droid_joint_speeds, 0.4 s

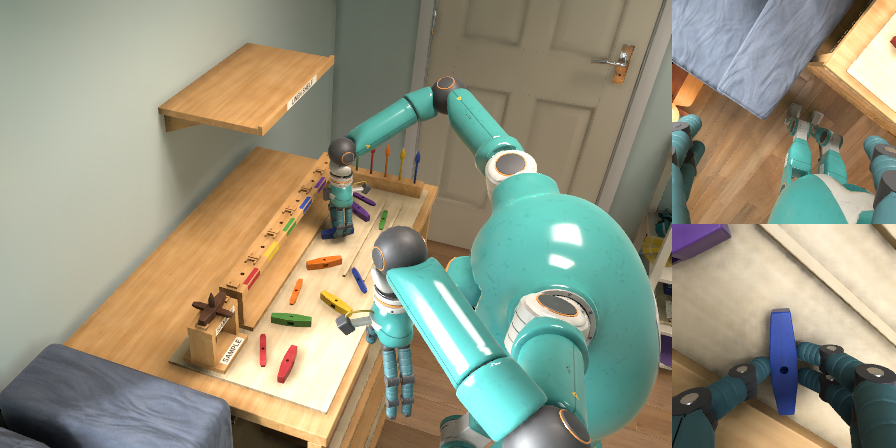R joints 90 92 -93 104 -83 64 93, 439 -413 32, 0 1 -100, -46 89 1, 19, tips 0 -19 146, 12 18 147, -12 18 147. L joints 116 104 -66 131 -56 101 -13, 301 300 292, 0 0 -100, 34 -94 0, 126, tips 0 75 145, 12 -74 147, -12 -74 147. Torso joints 450. Base. Camera 334 991 1063, 6 -81 -59, -99 -11 4

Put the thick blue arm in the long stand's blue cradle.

[0.02, 0.02, 0.01, 0.01, 0.01, 0.03, 0.00, 0.98, 0.000, 0.024, -0.011, 0.000, -0.026, -0.009, 0.000, -0.013, -0.006, 0.00, 0.00, 0.00, 0.00, 0.00, 0.00, 0.00, 0.00, 0.000, 0.000, 0.000, 0.000, 0.000, 0.000, 0.000, 0.000, 0.000, 0.000, 0.000, 0.000, 0.000]
